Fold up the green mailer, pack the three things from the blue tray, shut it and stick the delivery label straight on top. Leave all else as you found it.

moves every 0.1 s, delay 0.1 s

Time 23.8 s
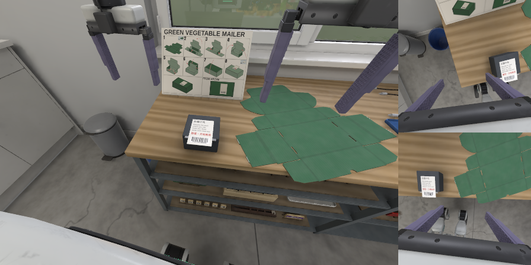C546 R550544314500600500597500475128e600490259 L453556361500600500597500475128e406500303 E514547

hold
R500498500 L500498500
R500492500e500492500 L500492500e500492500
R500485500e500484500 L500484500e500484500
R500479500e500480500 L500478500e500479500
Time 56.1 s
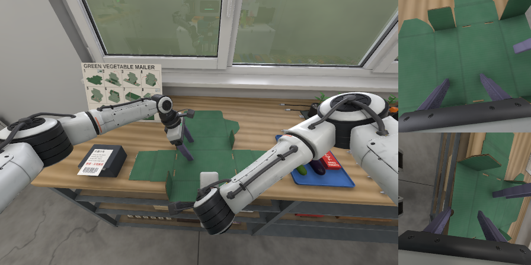C545 R508632313500585552499448585081e571545307 L492635359535594500500500400094e421557303 E500545

R499480512491500500469
R499487513487501500500e515483497 L499509499e498503499
R499493513484501500460e514489497
R499497514483500501465e512495497
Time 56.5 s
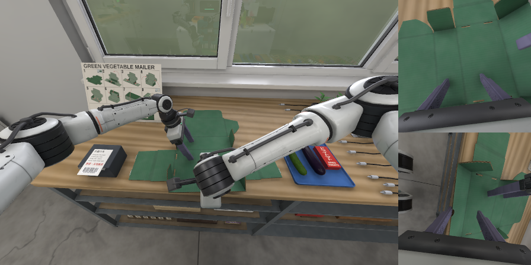C545 R508624316501592539499461592064e577537306 L492635359535594500500500400094e422557303 E500545

R500502513482500501469
R500505512481501500500
R500506509481501500487
R499504506487500501500
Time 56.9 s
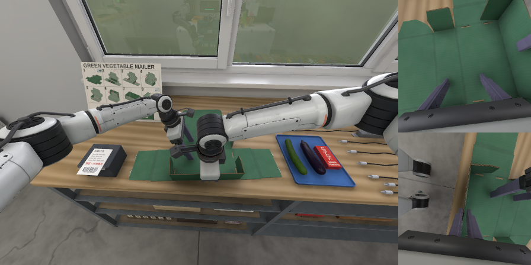C545 R508623321500599512499488599013e579537305 L492634359535594500500500400094e421556303 E500545

R500503501494501500500
R500505499498501500500
R500507498
R500509499
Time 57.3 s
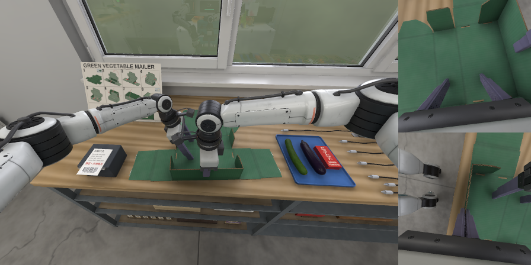C545 R508623322500600501499499600002e579538305 L492634359535594500500500400094e421556303 E500545

R500511499
R500512499
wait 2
R500512498 L497496503500500504500
L493485508500500508500
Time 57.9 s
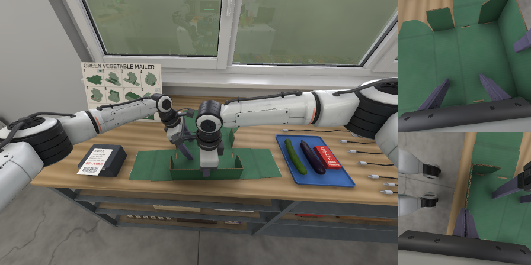C545 R508623323500600501499499600002e578539306 L492634360535594500500500400094e421557303 E500545

L488482518500499514500
L483490523500499519500
L480494523500499519500
L477494519500499517500
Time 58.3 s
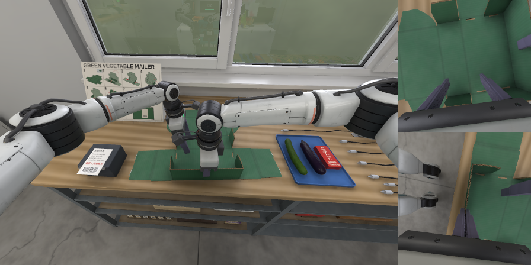C545 R508623323500600501499499600002e578539306 L487629366516599500501500400094e432550306 E500545

L473495511500500510500
L472498502500500504500
L480500492e470493498
L494500485
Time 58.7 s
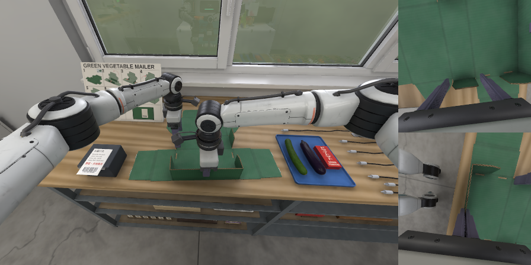C545 R508623323500600501499499600002e579539305 L476626370500600500502500400094e437548307 E500545

L500497485
L501494486
L501490485
L502487482
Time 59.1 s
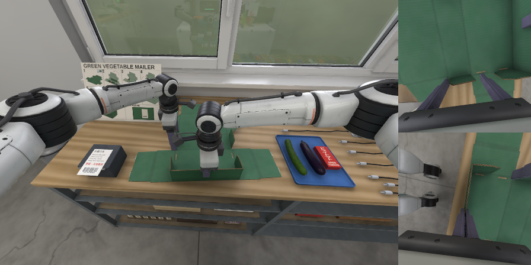C545 R508624322500600500498500600003e579539305 L474625365499600502502502400096e428545306 E500545

L502487478
L502488476495500499500
L502490473
Re500506500 L501494471495501500500e488493497
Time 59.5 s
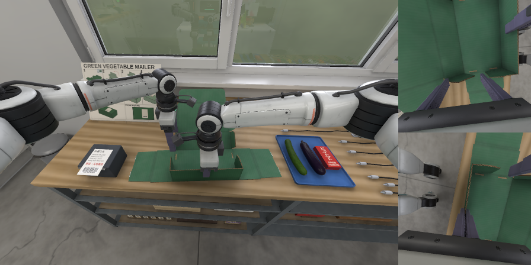C545 R508624322500600500498500600002e579539305 L475618358500600501502501400096e421541305 E500545

L501501468493501500500
L501505468492500500500
L501510468
L500514473
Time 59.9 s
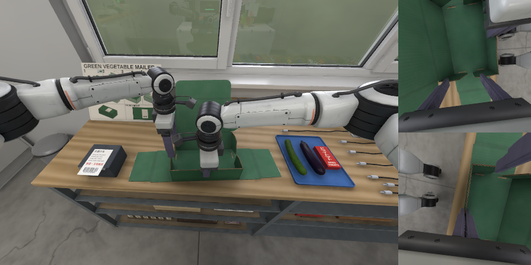C545 R508624322500600501498499600002e579539306 L475614347500600498502498400095e415538304 E500545

L499516484498500500500
L499517494500500500500
L498515498499500501500
L498514499497500501500
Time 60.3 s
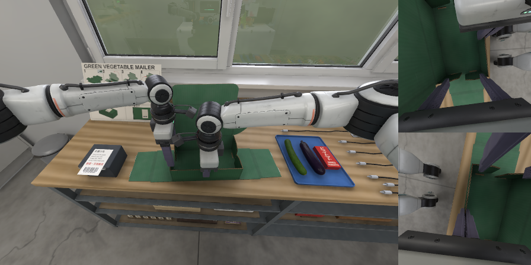C545 R507624323500600501498499600002e579539306 L476616340501600501502501400093e411539302 E500545

hold
hold
L498513498496500500490
L498513495
L498513495496500501500
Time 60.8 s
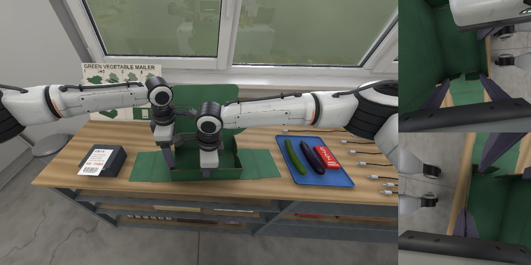C545 R507624323500600501498499600002e578539306 L476616340501600502502502400093e410539302 E500545

hold
hold
hold
hold
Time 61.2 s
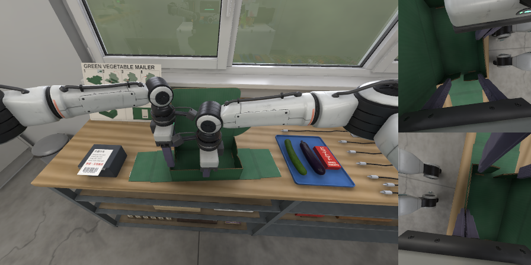C545 R507624323500600501498499600002e578539306 L476616338500600499502499400083e411540302 E500545

hold
R500509500499502500511
R501506500
R501504500
R500497501499501500500
R501475502500499500500
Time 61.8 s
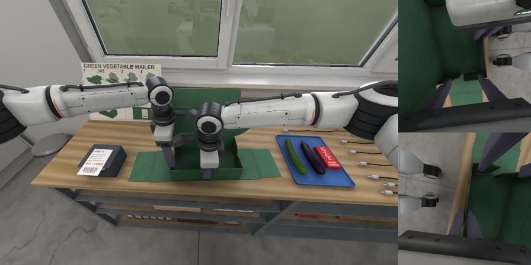C545 R508625322500600500499500600013e579539305 L476616338500600499502499400083e411539302 E500545

R505460503500498500540
R522468505500499500540e521480493
R540484508499499500535e534487488
R554495511
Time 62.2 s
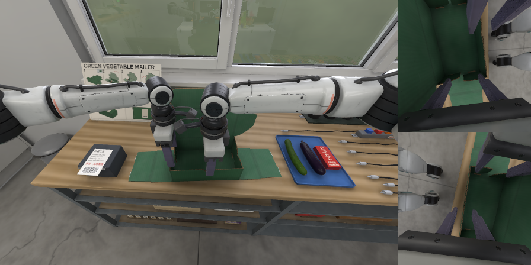C545 R512612323500600501498499600053e584533304 L476616338500600499502499400083e411539302 E500545

R561500512
R563503513
R562504513e539502474
R558506514500501499500e534501474
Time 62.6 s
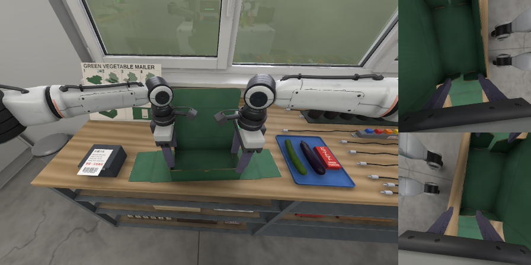C545 R538610328499600500497500600069e604533294 L476616338500600499502499400083e411539302 E500545

R554508516e526503478
R549515520500502499500e518508484
R545521523500502499500e511510490
R542524523500502499500e506509494
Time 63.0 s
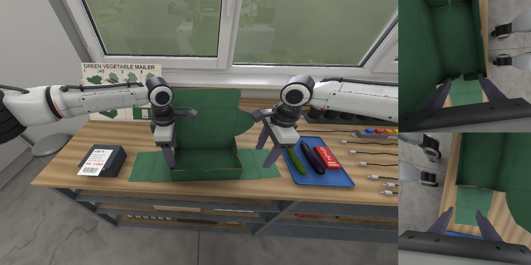C545 R562615335499600500498500600069e616535284 L476617338500600499502499400083e411540302 E500545

R540524524500503499500
R539524524500503500500
R537524523501502500500
R529527518501502499500
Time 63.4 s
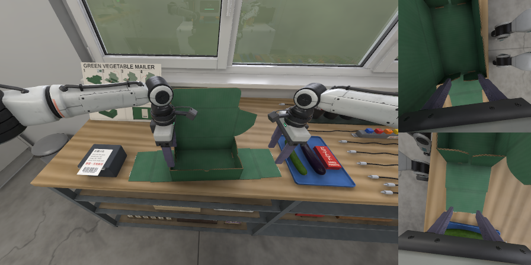C545 R580624345499600499502501600069e618539283 L476616338500600499502499400083e411539302 E500545

R517528512
R506522506
R500513502
R497506501
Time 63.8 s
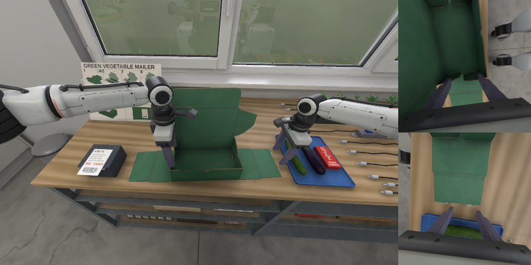C545 R589635350500600500504500600069e616545284 L476616338500600499502499400083e411539302 E500545

hold
R499501501
hold
R499501501
R494501501
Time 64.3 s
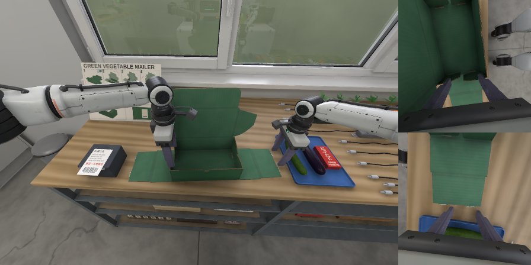C545 R589636350500600500504500600069e616545284 L476616338500600499502499400083e411539302 E500545

R489502501
R491502501e497497503
R494501501498500501500
R495498500490500501500
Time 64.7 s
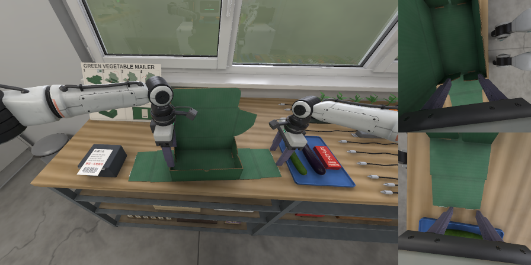C545 R587636350501600500504500600069e615544286 L476616338500600499502499400083e411539302 E500545

R495495500483499501500
R494496500489493503500
R494498500501487507500
R496499502515491509500
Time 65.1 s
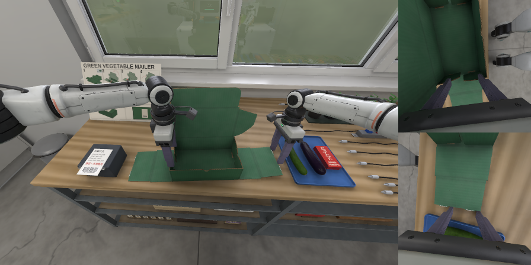C545 R586634350500599484499516599069e607545292 L476616338500600499502499400083e411539302 E500545

R493499503525497511500
R490496504530500515500
R486491505534503520500e544501436
R483484503528509526500e533501441
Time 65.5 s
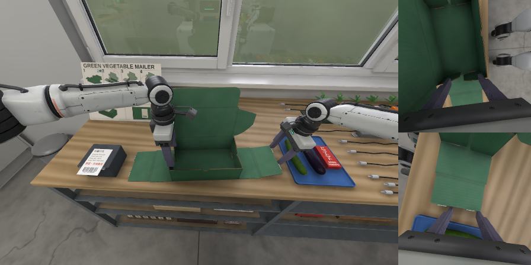C545 R585633351486598517492482598070e624545275 L475616338500600499501499400083e411539302 E500545

R482482498509517535500e518504461
R485485496488518536500
R485489494472510530500
R479490492463504521500
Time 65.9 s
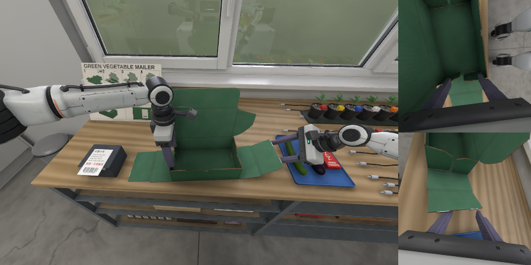C545 R579627351453579539527471592069e633547258 L475616338500600499501499400083e411539302 E500545

R478488491461505509500
R480484492463512498473e476487540
R482480493469525490500
R480478493475534486500
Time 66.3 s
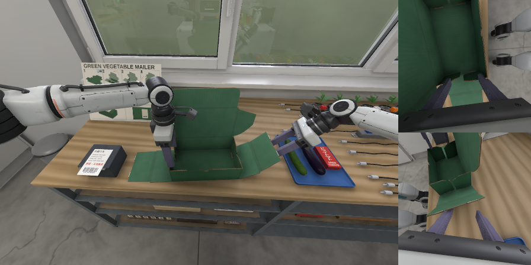C545 R570622347441581501539527588069e624547275 L475616338500600499501499400083e411539302 E500545

R475479491479536487500
R469480491480537489500
R463484493481539490500e487476514
R461490497484535492500e480478521
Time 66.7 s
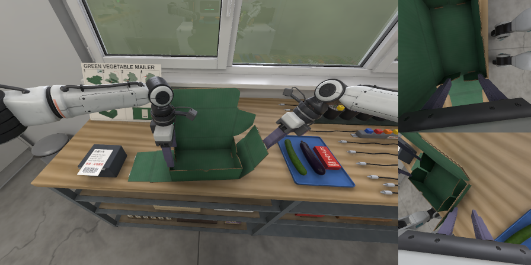C545 R560612343458591499582539543042e622537278 L475617338500600499502499400083e411540302 E500545

R464498502490523495500
R469506504495512497500
R474515503
R478521502500501499500
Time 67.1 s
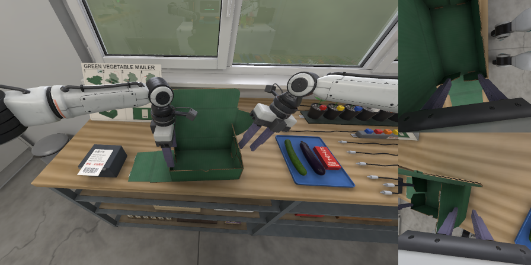C545 R544610342466594499594534504042e613531287 L475617338500600499502499400083e411540302 E500545

R485521502500500496500
R491520502500500491500
R496524500500500486500
R499527500500500483500e470495518
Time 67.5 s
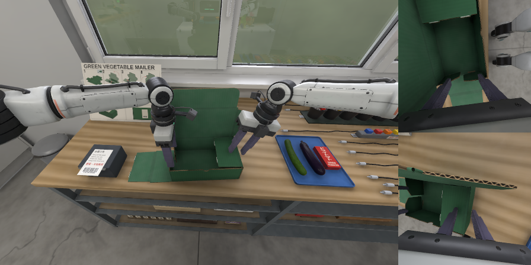C545 R537618343473596499596527503042e606532293 L475617338500600499502499400083e411540302 E500545

R500528500500500482500e463496520
R501527501501500484500
R503522501500500491500
R506514501500500497471
